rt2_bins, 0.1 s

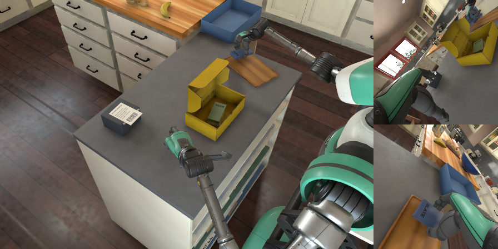R 672 -494 918, -4 -8 -100, 90 -43 0, 48, tips 16 15 125, 24 79 125, 6 78 125, -10 42 56, -22 42 51. L 517 237 1020, 40 -8 -91, -72 59 -37, 92, tips 15 7 124, 24 -100 125, 6 -100 125, -10 -40 66, -21 -40 60. Base. Camera 125 715 1871, 39 -52 -76, -81 -59 0

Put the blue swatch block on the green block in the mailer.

0 121 136 131 128 128 141 166 128 128 128 128 128 128 128 128 128 128 128 128 128 128 128 128 128 128 128 128 128 11 128 128 128 128 128 128 128 128 128 128 128 128 128 128 128 128 128 128
